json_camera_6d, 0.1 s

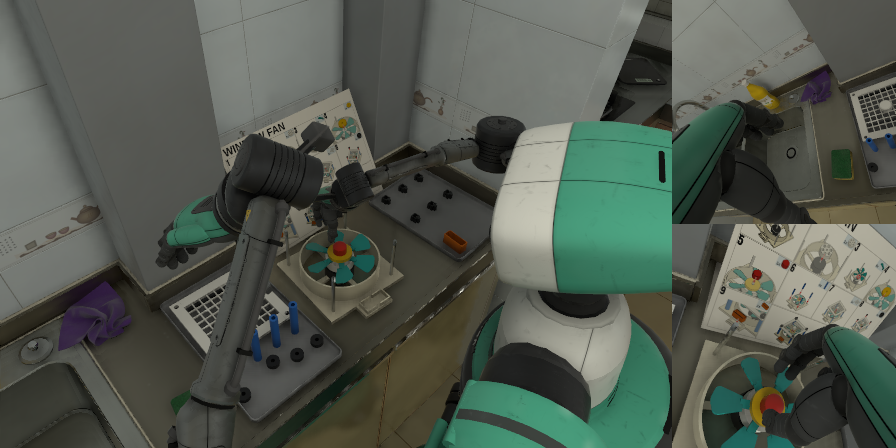R -20 11 1113, -2 74 67, -35 -64 69, 39, tips 15 20 124, 24 73 125, 7 74 125, -10 40 66, -21 39 59. L -137 52 629, -1 73 68, 87 34 -35, 96, tips 15 12 123, 21 -106 124, 4 -106 125, -13 -107 122, -28 -104 102. Base. Camera 1719, 1 -73 -69
{"right": {"position": [-0.020, 0.011, 1.113], "rotation": [-0.938, 0.222, -0.266, -0.346, -0.636, 0.690], "gripper": 0.039, "thumb": [0.015, 0.020, 0.124], "index": [0.024, 0.073, 0.125], "middle": [0.007, 0.074, 0.125], "ring": [-0.010, 0.040, 0.066], "little": [-0.021, 0.039, 0.059]}, "left": {"position": [-0.137, 0.052, 0.629], "rotation": [0.491, -0.591, 0.640, 0.871, 0.343, -0.352], "gripper": 0.096, "thumb": [0.015, 0.012, 0.123], "index": [0.021, -0.106, 0.124], "middle": [0.004, -0.106, 0.125], "ring": [-0.013, -0.107, 0.122], "little": [-0.028, -0.104, 0.102]}, "base": [0.000, 0.000, 0.000]}

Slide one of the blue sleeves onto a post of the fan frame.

{"right": {"position": [-0.024, 0.013, 1.111], "rotation": [-0.938, 0.228, -0.260, -0.346, -0.638, 0.688], "gripper": 0.039, "thumb": [0.015, 0.020, 0.124], "index": [0.024, 0.073, 0.125], "middle": [0.007, 0.074, 0.125], "ring": [-0.010, 0.040, 0.066], "little": [-0.021, 0.040, 0.059]}, "left": {"position": [-0.143, 0.057, 0.628], "rotation": [0.491, -0.596, 0.635, 0.871, 0.340, -0.354], "gripper": 0.096, "thumb": [0.015, 0.012, 0.123], "index": [0.021, -0.106, 0.124], "middle": [0.004, -0.106, 0.125], "ring": [-0.013, -0.107, 0.122], "little": [-0.028, -0.104, 0.102]}, "base": [0.017, 0.047, 0.001]}
